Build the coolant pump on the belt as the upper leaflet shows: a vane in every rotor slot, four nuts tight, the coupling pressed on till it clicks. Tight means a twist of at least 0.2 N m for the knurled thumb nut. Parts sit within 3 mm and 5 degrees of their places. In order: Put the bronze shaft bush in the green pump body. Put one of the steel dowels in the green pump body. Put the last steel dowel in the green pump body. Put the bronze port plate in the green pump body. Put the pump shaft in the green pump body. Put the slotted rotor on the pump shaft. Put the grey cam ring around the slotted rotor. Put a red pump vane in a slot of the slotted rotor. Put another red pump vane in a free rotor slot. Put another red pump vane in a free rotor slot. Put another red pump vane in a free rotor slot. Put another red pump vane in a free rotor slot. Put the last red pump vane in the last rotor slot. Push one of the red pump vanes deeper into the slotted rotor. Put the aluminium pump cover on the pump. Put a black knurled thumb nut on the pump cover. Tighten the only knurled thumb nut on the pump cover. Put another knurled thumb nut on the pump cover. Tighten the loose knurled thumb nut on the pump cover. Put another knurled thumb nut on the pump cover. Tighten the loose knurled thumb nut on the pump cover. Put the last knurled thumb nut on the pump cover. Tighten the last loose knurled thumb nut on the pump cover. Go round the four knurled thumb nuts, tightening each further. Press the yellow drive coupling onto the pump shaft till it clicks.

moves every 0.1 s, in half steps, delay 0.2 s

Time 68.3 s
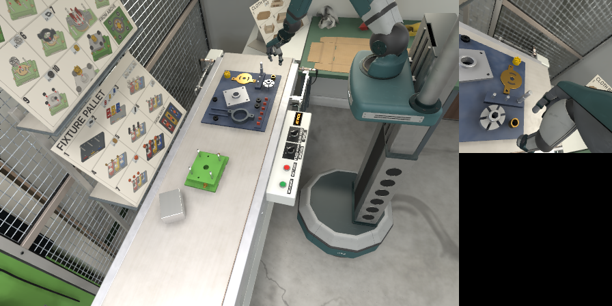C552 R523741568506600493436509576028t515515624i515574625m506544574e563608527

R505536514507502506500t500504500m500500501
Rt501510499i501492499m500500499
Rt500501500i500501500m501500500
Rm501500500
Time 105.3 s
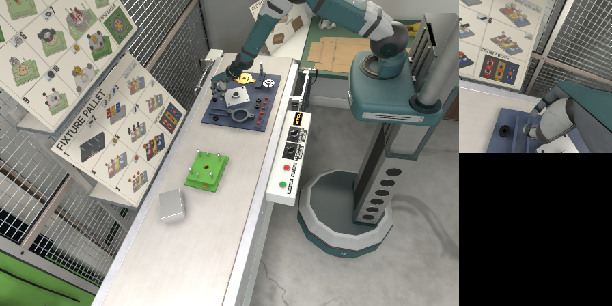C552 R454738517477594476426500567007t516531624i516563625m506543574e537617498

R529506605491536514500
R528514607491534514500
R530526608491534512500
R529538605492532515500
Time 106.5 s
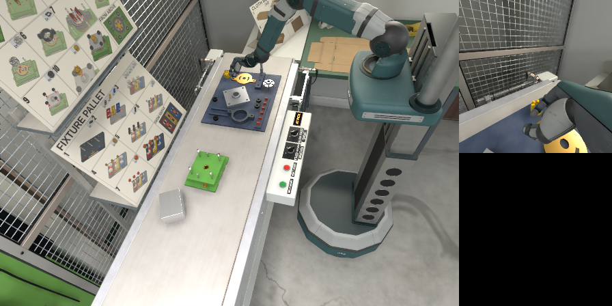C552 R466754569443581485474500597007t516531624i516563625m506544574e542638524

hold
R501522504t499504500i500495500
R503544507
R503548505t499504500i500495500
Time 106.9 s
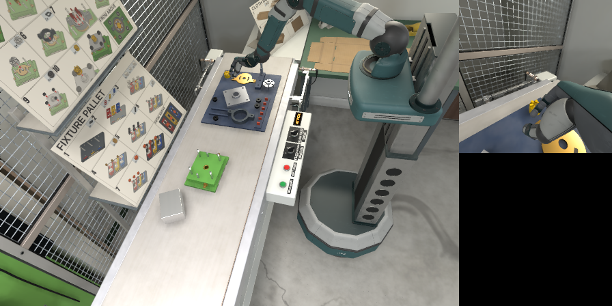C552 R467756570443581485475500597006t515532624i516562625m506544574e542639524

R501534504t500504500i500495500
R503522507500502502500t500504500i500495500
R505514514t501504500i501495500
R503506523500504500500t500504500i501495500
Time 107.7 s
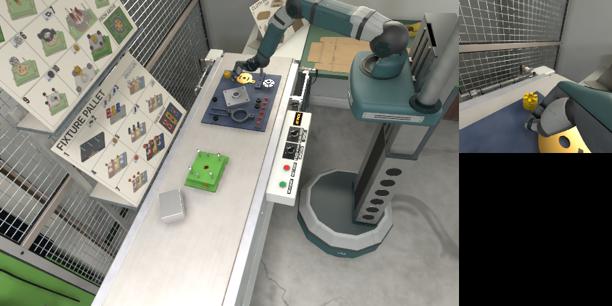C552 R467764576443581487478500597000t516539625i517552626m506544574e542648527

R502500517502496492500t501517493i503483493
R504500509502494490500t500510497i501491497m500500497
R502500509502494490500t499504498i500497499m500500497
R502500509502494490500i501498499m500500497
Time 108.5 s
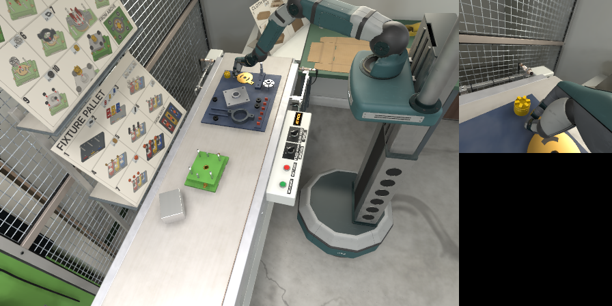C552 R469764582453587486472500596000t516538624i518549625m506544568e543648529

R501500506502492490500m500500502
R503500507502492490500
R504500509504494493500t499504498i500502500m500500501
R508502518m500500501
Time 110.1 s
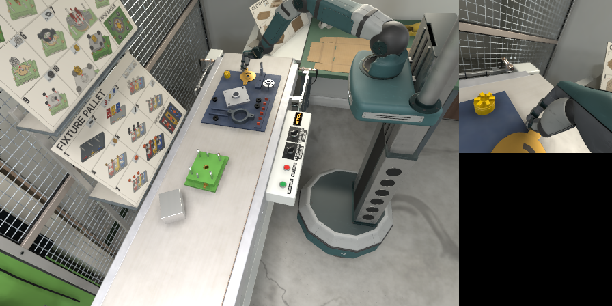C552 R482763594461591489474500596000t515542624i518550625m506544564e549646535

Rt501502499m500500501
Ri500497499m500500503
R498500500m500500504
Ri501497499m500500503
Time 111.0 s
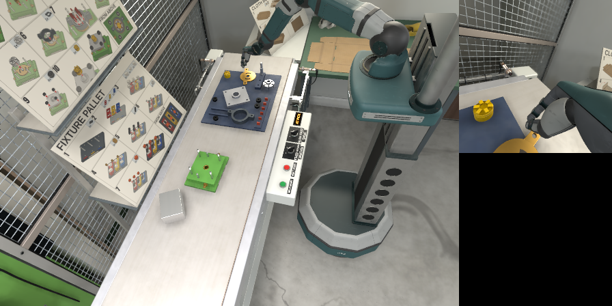C552 R481759594461591489474500596000t514540624i518552626m506544567e550642534

Rt501460498i500540495m500500505
Rt501470495m500500503
Rm500500502
Ri500503499
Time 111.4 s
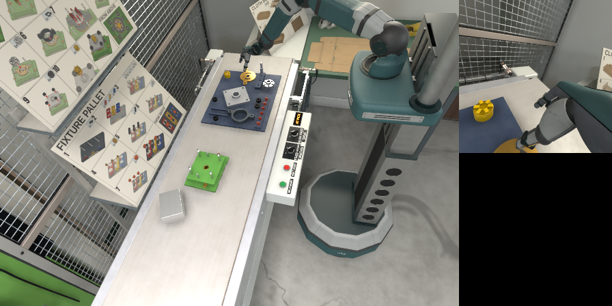C552 R481759594461591489474500596051t515504627i515596627m506544572e550642534

hold
R501498496500498498500t500515501i499489502
R500494492502492492500t500517500
R499492487505484487500t500516498i499488501
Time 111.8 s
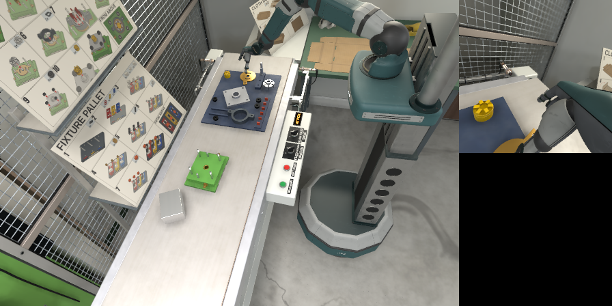C552 R481759594461591489474500596073t515487623i516606624m506544574e550642534

R498494481506478481500t500511492i500489493
R497496477507474479500t501512484i500489490
R497496477509472479500t501509486i501488483
R498498475511470480500t501511490i501490488
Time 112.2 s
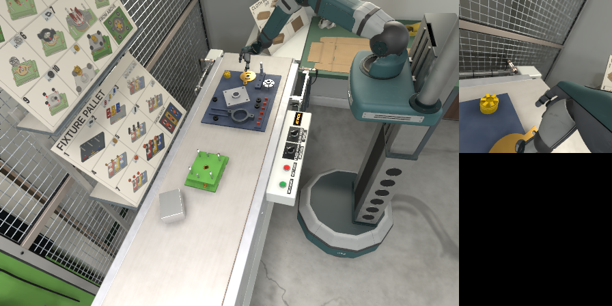C552 R482758591472595488462500592042t515509619i515587622m506544574e549639533

R498498475511468480500t501509496i502490492
R496498474512468482500t500500499i500501500
R497500477512470484500t500503499i501497499m500500499
R498500475514470485500i500496500m500500501
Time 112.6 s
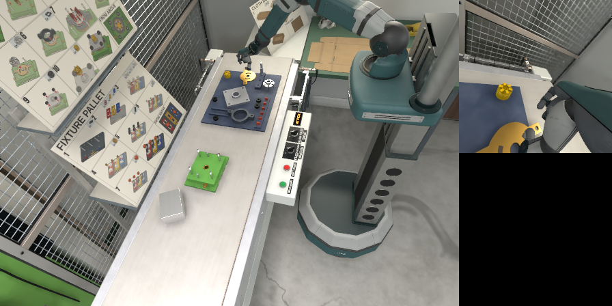C552 R482757586488599492442500582023t517521607i517574608m506544574e548637531

R498500475514468485500t500503500
R498500475516468485500t500502500m500500501
R500500475515468487500i500497499m500500499
R500500475515470487500t500504499i501494498m500500497
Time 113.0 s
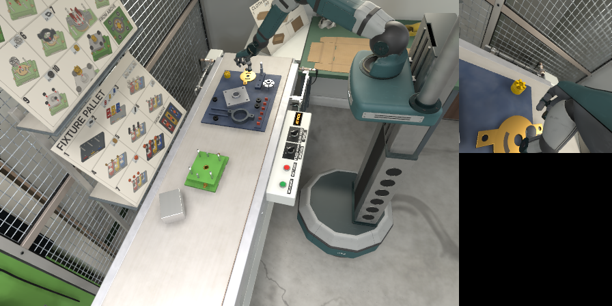C552 R482757582498600499427499569020t517522606i517571608m506544575e547636529

R500500475517470488500t500499500i500499500m500500499
R500500473517470490500t501500500i500502500m500500501
R500500473519470490500t500499501
R501500471521470490500i500502500
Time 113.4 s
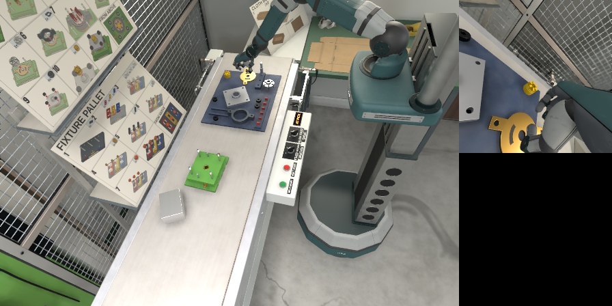C552 R482758577507599513412500548016t517524606i517567607m506544573e545633526

R502502472520470492500
R502502472522470493500
R502502472522472495500
R502504474519474496500
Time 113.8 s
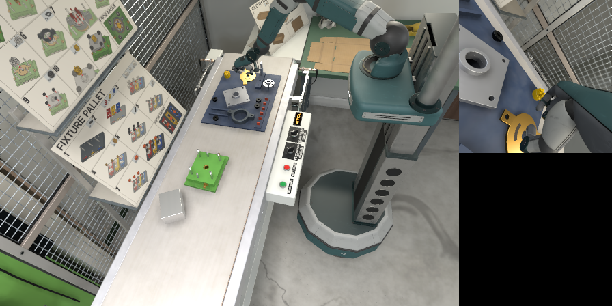C552 R483757573508596527405500530018t517524607i517570607m506544574e544632524

R503506480515480497500
R503506486511488498500
R501504494
hold
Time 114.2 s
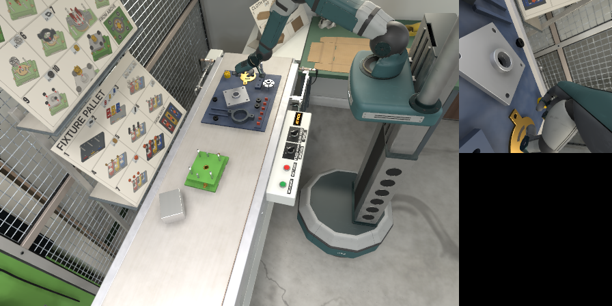C552 R483758568505591542401500513018t517524607i517570607m506544574e543631522

hold
hold
R498522500
R498540500
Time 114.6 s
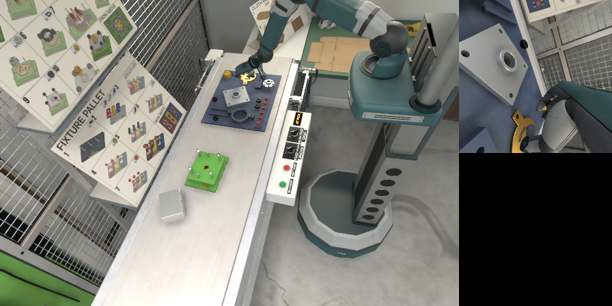C552 R483759568504590544401499511018t517524607i517570607m506544574e542631522

R498544500
R500532500
R500522500
R500516500
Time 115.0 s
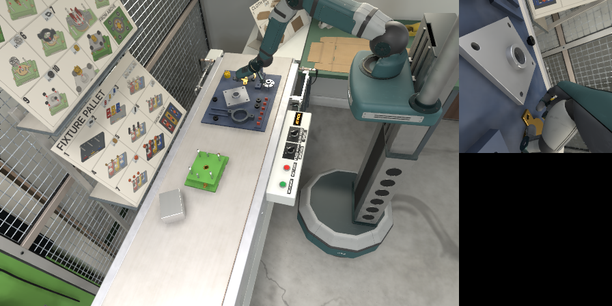C552 R483766568504590543401500511018t517524607i517570607m506544574e541638523

R498510500
hold
hold
Rt501505500i500496501
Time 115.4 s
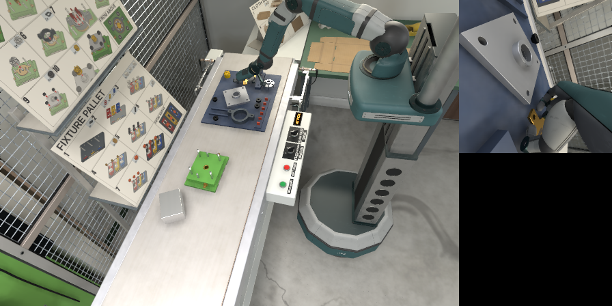C552 R483768568504590544401499511018t516524607i517570607m506544574e540640523

hold
Ri500496501
Ri501495500
Rt501500500i501495500
Rt500496500i501495500
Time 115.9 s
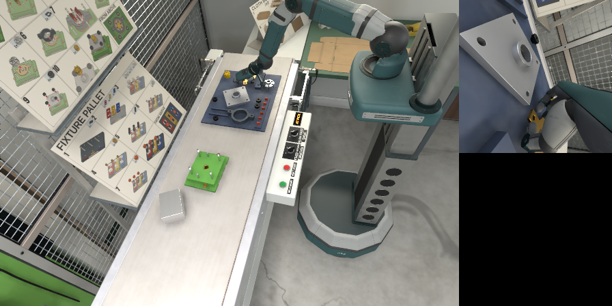C552 R483768568504590544401499511012t517528607i517567608m506544574e540640523

Ri500496501
Ri500496501
Ri500496501
Rt500501500i500499500
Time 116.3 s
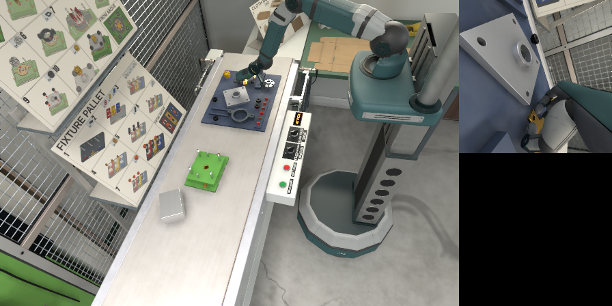C552 R483768568504590544401499511012t517525606i518561607m506544574e540640523

Rt501507498i501495497m500500498
Rt501514495i502490494m500500497
Rt502517493i503486492m500500497
Rt502515493m500500497
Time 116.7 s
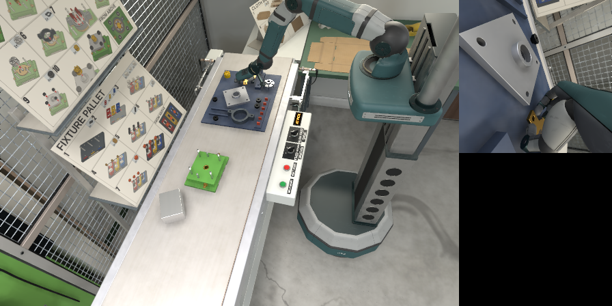C552 R483768568504590544401499511009t517528606i518559607m506544573e540640523

Rt502516492i504483490m500500497
Rm500500497
Rm500500497
hold
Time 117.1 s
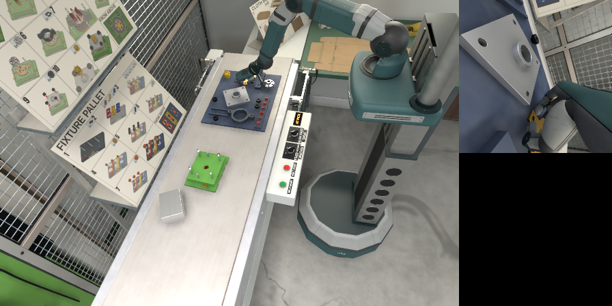C552 R483768567504590544401499511007t517530607i518560608m507544569e540640523

Rm500500497
R501500502
R501490502m500500497
R499478504498502500500
R497468505496504501500
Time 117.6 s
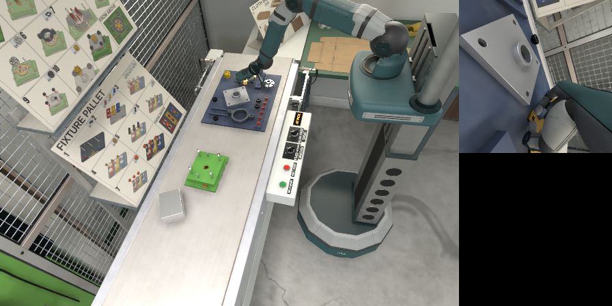C552 R483767568504590543401500511007t517530607i518560608m507544565e540639523

R494472507494508501500i504482489m500501498
R493484504489510502500
R491494504489512502500
R489498502489510502500
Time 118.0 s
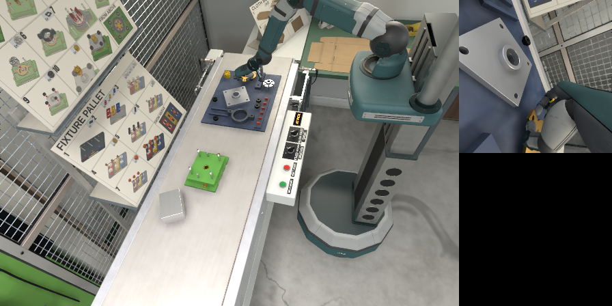C552 R482763568506592540401500514007t519530608i518560608m507545563e541636522

R490498489489508502500
R490498473491506502500
R489498460493502503500
R490500457493500503500t499516489
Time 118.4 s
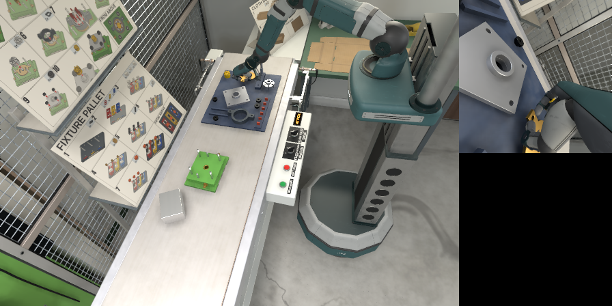C552 R480763566507595531402500521008t519529608i518559608m507545562e541635521

R492500457494500501500
R491500459494500501500
R493504468496500501500
R497510479
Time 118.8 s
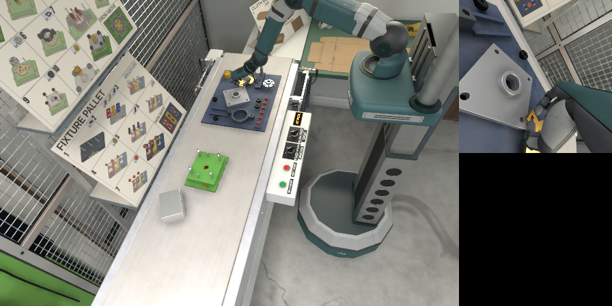C552 R478763557506596527402500521008t519529608i518559608m507545562e539634518

R500512490498500500500
hold
hold
hold
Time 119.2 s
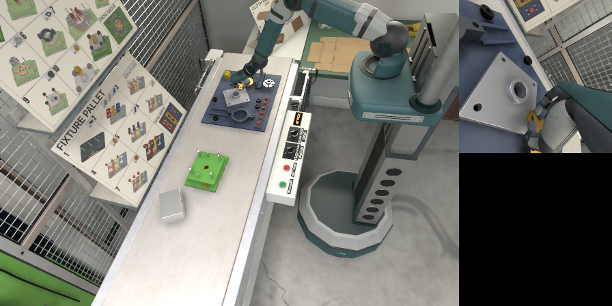C552 R477764554505596526402500521007t517530607i518560609m507545562e538634517

R500500500
hold
hold
R500500500
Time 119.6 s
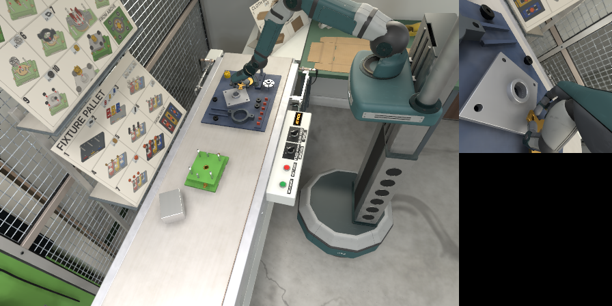C552 R477764554506596526402500521007t517530607i518560610m507545562e538634517

R500498500t501515491i504482487
hold
hold
R500500500
Rt500515492
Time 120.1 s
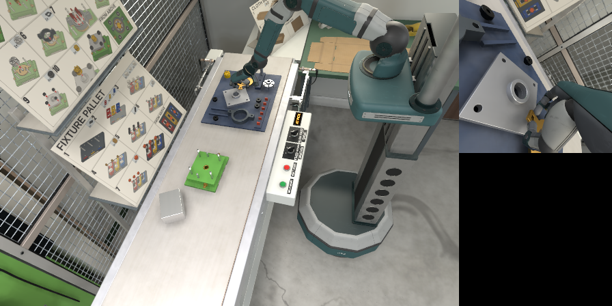C552 R477764554506596526402500521007t517530608i518560609m507545562e538634517

R500502500t500507496i501491495
R500504500t500499500i500500501
R500506500t500497500i500502500
Rt500495500i500504500
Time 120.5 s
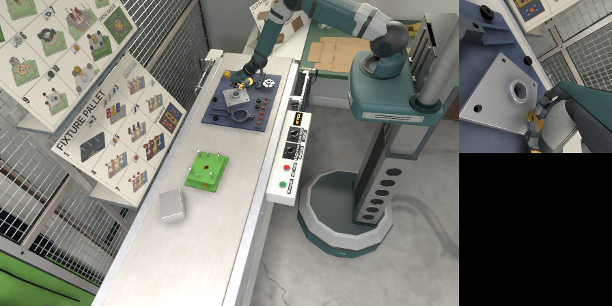C552 R477764554506596526402500521007t517530608i518560609m507545562e538634517

Rt500490500i499513498m500499503
Rm500498507
Rt500497499i499508498m500499509
Rt500501499i499501499m500499507
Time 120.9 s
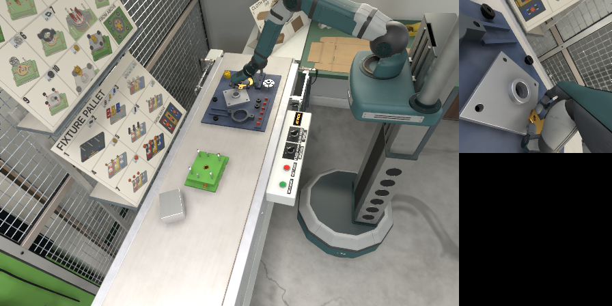C552 R477765554506596526402500521018t517523607i518568609m507544564e538635517

Rm500500505
hold
R500490500
R500478500i500499500m500501501
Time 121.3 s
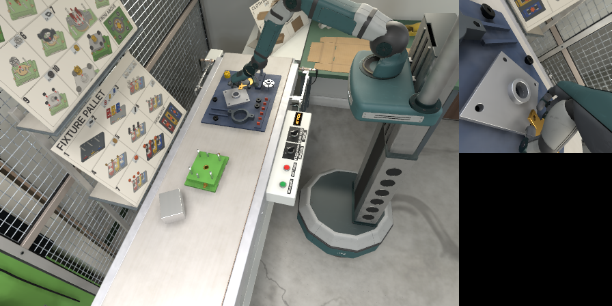C552 R477765554506596526402500521021t517522607i517572607m507543572e538635517

R500456500
R500432500
R500408500
R502394500
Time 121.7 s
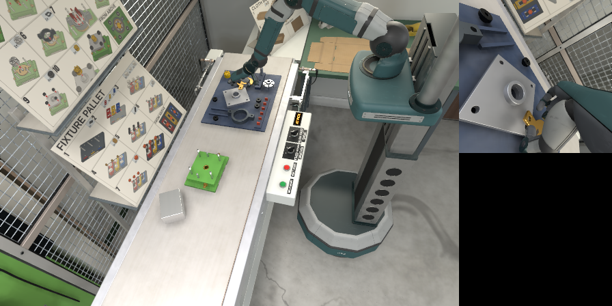C552 R477760554506596526402500521020t517522606i517571607m507544574e539631516

R500396500
R500408500
R500438502
R500472502
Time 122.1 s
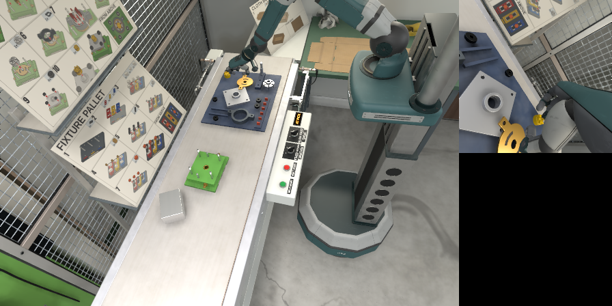C552 R477738554505596526402500521020t517522606i517571607m507544574e546612511

hold
hold
hold
hold
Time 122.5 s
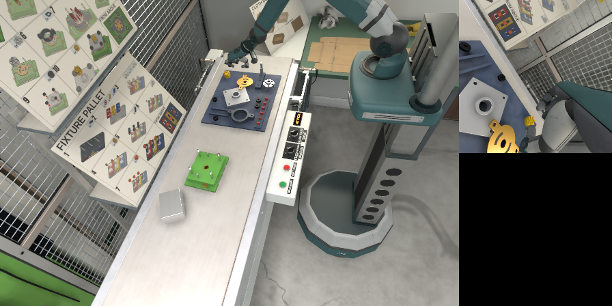C552 R477732554506596526402500521020t517522606i517571607m507544574e548609511

Rt500500501i499501503
Rt501494510i498509512
Rt503482517i498522517
Rt500471515i499529512
Rt500473507i501523504
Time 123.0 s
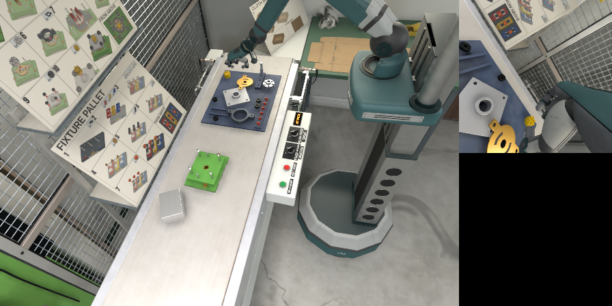C552 R477732554506596526402500521032t518516616i515582620m507544574e548610511

Rt497482501
Ri501504500
Rt498497499
hold
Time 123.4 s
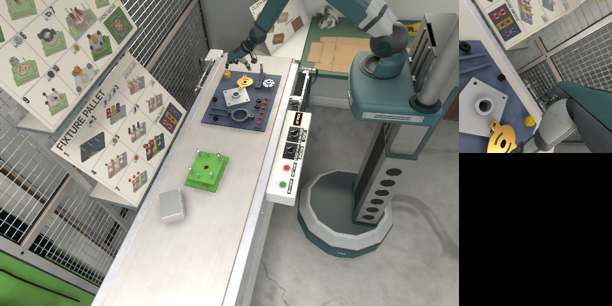C552 R477732554506596526402500521070t516489623i515605624m507544574e548610511

hold
hold
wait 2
R503506505496506501500
R504514509491514502500
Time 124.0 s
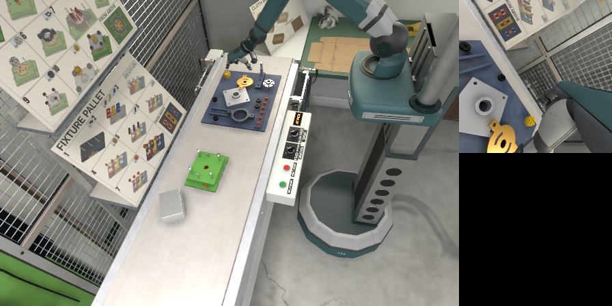C552 R477732554506596526402500521070t516488623i516604624m507544574e548610511

R505522515485520503500
R506526518481526502500
R508528520481528504500
R510530521481530504500
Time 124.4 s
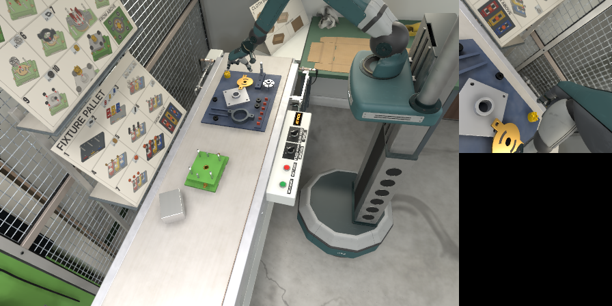C552 R478735556507598518405501532070t516488623i516604624m507544574e547612512

R510528521482530506500
R508528518482530506500
R508528518484532509500
R510528519484532509500
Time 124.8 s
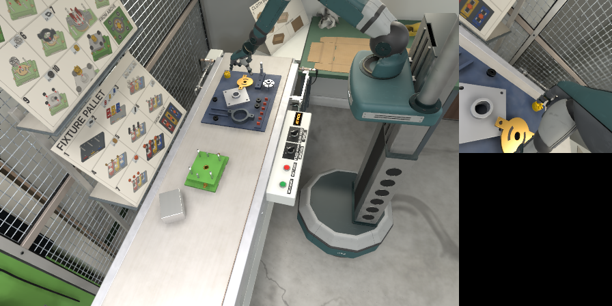C552 R480742560505600501416504554070t516488623i516604624m507544574e546618517

R510526517486532509500
R510526517485530511500
R510528517487530511500
R510526517487530511500
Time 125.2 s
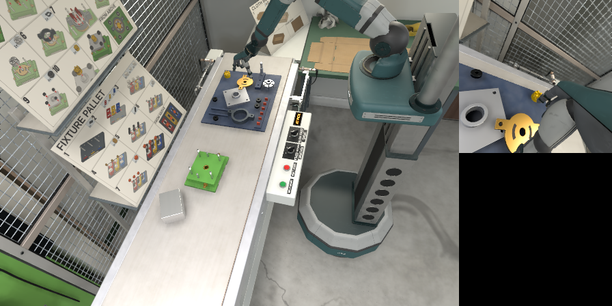C552 R481748563497599489430506571070t516488623i516604624m507544574e546622520

R509522514489524510500
R508516510492518506500
R505508505495510503500
R501502502
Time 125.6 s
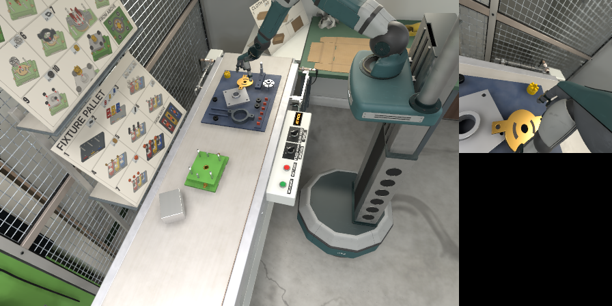C552 R483752565489598483442508581071t516488623i516604624m507544574e546625523

hold
hold
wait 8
R502516500501500502500
R504534501503500503500
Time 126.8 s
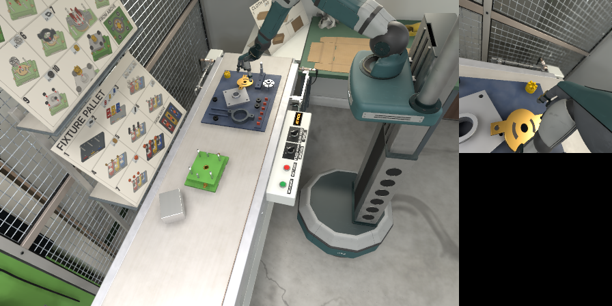C552 R483753566488597481444509583071t516488623i516604624m507544574e546626523

R504542501
R500536500
R500530500
R500524500
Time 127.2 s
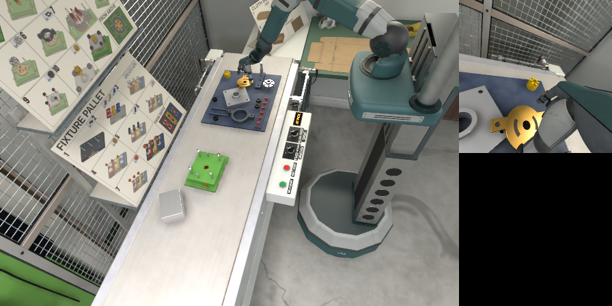C552 R483758566487598483444507583071t516488623i516604624m507544574e545630524

R500514500
hold
hold
hold
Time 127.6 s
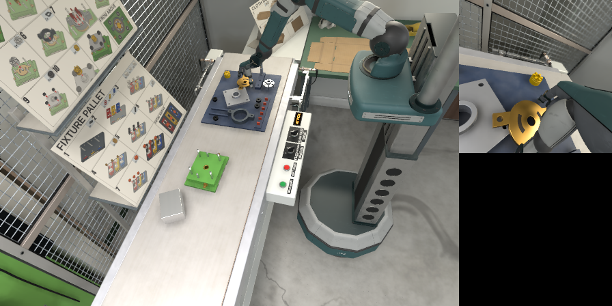C552 R483764566487598483444507583071t516488623i516604624m507544574e544635525

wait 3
Rt499511502i499494501
hold
hold
Rt500505500i500505499
Rt500504501i500501500
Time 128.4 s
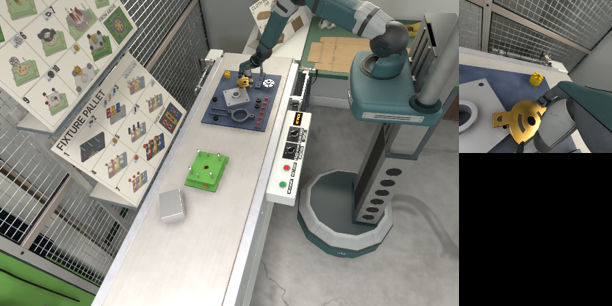C552 R483763566486598483444507583060t515496624i515597626m507544574e544635525

Rt500510501i500494501m500500497
Rt501515502i501485503
Rm500500497
Rt501515501i501486502m500500497
Ri500487502m500500497
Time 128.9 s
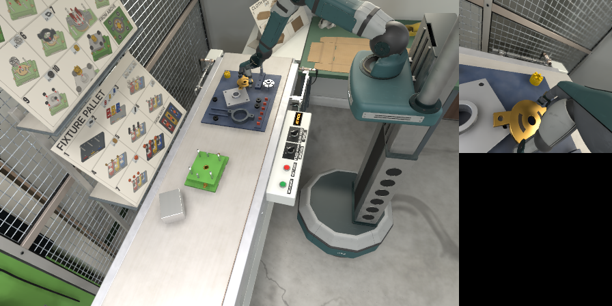C552 R483763566486598483444507583055t515499625i516596627m507544571e544635525

Rm500500497
Rm500500497
hold
R502490499m500500497
R502466499
